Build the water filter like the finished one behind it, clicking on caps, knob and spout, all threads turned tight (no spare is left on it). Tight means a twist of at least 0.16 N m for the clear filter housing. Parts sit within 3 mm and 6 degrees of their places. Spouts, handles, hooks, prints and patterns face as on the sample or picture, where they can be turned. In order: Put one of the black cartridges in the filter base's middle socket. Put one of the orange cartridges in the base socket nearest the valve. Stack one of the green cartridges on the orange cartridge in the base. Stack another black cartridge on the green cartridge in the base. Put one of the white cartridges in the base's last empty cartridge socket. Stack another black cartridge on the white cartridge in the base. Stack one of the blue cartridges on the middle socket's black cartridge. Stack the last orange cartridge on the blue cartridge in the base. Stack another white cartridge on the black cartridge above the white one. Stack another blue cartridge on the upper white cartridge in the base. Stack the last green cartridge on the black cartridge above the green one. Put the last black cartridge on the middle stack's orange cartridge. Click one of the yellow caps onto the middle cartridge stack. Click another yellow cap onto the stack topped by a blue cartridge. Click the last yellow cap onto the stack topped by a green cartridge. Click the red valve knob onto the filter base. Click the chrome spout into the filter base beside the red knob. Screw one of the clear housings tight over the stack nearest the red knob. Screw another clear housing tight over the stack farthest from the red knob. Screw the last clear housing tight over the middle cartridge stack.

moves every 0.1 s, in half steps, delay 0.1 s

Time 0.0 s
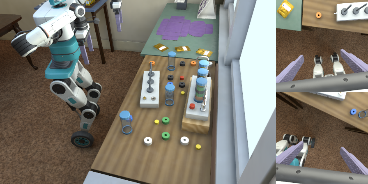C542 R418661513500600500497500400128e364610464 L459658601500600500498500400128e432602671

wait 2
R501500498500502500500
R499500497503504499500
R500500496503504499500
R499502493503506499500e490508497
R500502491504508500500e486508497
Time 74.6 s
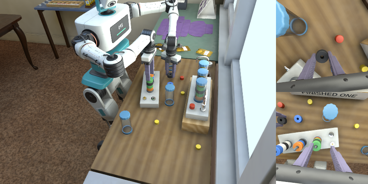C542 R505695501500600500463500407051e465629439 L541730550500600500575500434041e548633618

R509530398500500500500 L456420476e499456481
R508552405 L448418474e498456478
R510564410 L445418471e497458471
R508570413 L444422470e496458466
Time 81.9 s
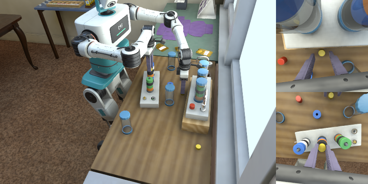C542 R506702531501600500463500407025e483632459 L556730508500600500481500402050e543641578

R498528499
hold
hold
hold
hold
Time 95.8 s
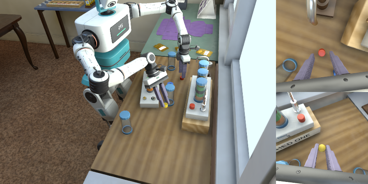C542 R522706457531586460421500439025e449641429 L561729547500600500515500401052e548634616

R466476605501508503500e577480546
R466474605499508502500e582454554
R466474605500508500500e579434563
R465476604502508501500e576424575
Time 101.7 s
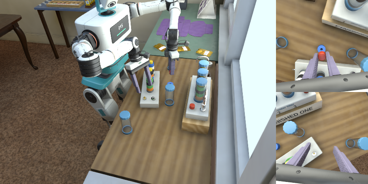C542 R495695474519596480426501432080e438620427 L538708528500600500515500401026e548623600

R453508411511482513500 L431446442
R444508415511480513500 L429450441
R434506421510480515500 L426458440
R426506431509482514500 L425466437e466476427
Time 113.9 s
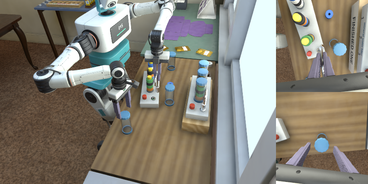C542 R467701438500600500448500415080e393633426 L513694492499600497598500481009e534614566

L482508483499488502500
L492506493
hold
hold
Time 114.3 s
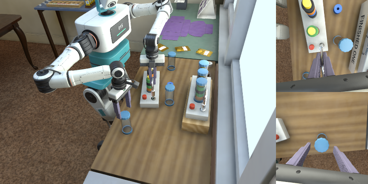C542 R467701438500600500448500415080e393633426 L507696488499600496600500491009e530615561

hold
L503506499
L504512497500498500500
L501520498
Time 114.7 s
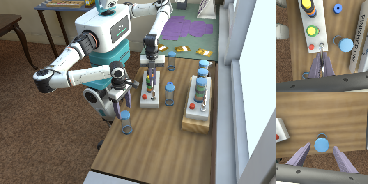C542 R467701438500600500448500415080e393633426 L508697488499600496600500491009e530615561

L501526498
L500524500501500498500
L500518500
L500514500
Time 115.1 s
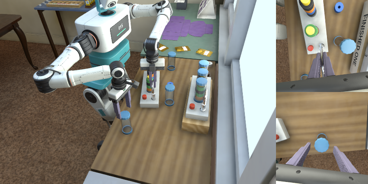C542 R467701438500600500448500415080e393633426 L508702487500600497600500492009e530618559

L502518501
L502524501
L502528501
hold
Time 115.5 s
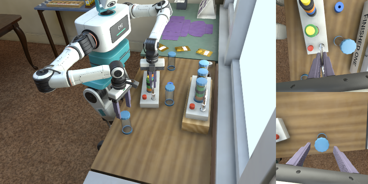C542 R467700439500600500448500415080e393633426 L508702488500600496600500492009e530618559

L501528498
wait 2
L501512498
L501498498
L501496498
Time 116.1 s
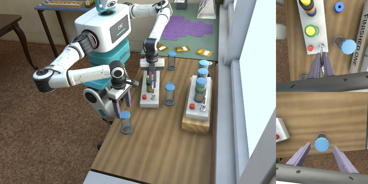C542 R467701439500600500448500415080e393633426 L508702488500600496600500492009e530618560

hold
hold
hold
R500506500 L501496498502500501525
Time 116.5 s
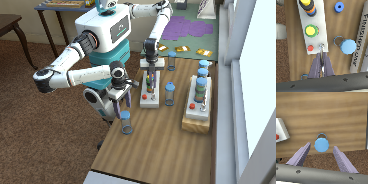C542 R467700438500600500448500415080e393633426 L507702488500600496600500492009e530618560

R502514501
R502526501
R500536500
R500536500
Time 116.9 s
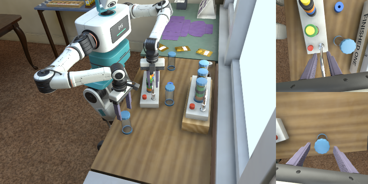C542 R468705439500600500448500415080e394633425 L508701487500600496600500492034e530618560

R500530500500500500460
R500520500500500500460
R500512500501500498460
R500504500499500497460
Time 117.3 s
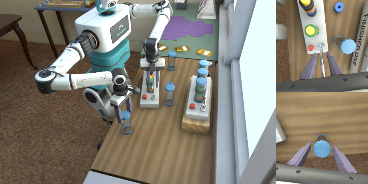C542 R468710439500600500448500415065e394634425 L508701487500600497600500492034e530618560

R500500500500500500460
R500500500500500500490
R500500500500500500490
R500500500500500500490
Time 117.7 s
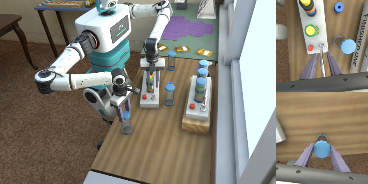C542 R468710439500600500448500415054e394634425 L508702487499600497600500492034e530618560

hold
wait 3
R500490500 L500490500
R501478503500498500500 L502476501
R504460514500492500500 L501456510500494500500
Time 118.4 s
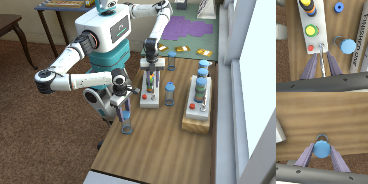C542 R468710439500600500448500415054e394634425 L508701487499600497600500492034e530618560

R506446531500482500500 L502444526500488500540
R513438552500474500500e525476495 L502448556500484500540
R517436570500470500500 L505462584503480499540
R519438578499470502500 L508478600502480501540
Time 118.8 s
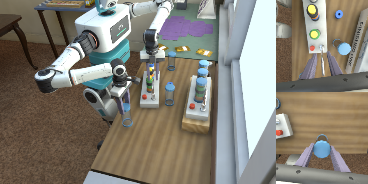C542 R469699445501600500459501409054e396631425 L508690494500600497600500500034e533611566

R520442581501468503500 L509492605502480501540e529470589
R522442582502468501500 L514502605502480501522
R521442584501468498500 L522506603502478501500
R519444583501468498500 L532510601504478502500
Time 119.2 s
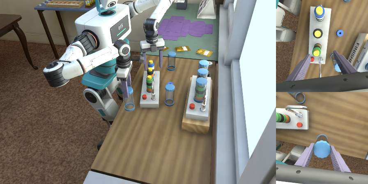C542 R473685463500600500482500402054e410623423 L510687516501600497599500515080e539604585

R521444584502468501500e577444514 L538512598504480502500
R528448583502468501500e583442522 L545516593504480500500
R537452583502468501500e588444531 L552516589503480499500
R547462582503470499500 L555516587503480499500
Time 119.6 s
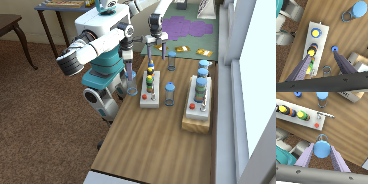C542 R478673481500600499507499400054e427612426 L518690537500600498595500531080e543605607

R558470579501470498500 L557518588502480501500
R568482573500468500500 L557518588502480501500e484522598
R573494567500468500500 L557518588503480499500
R567502557501472498500 L556518585503480499500
